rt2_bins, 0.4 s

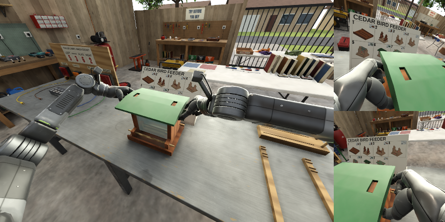R 522 22 195, 15 67 -73, 96 -27 -5, 44, tips 10 7 123, 14 89 124, 6 44 75, -10 40 66, -21 39 60. L 586 265 175, -23 -76 -60, -97 24 6, 47, tips 14 -4 123, 15 -89 124, 7 -43 74, -10 -40 66, -21 -39 60. Base. Head 10 31. Camera 133 17 491, 78 15 -61, 17 -98 -2

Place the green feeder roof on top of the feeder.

0 127 128 105 128 128 127 138 128 128 128 128 128 128 128 128 128 128 128 128 128 128 128 128 128 105 128 127 127 130 127 128 128 127 128 128 128 128 128 128 128 128 128 128 128 128 128 128 128 128
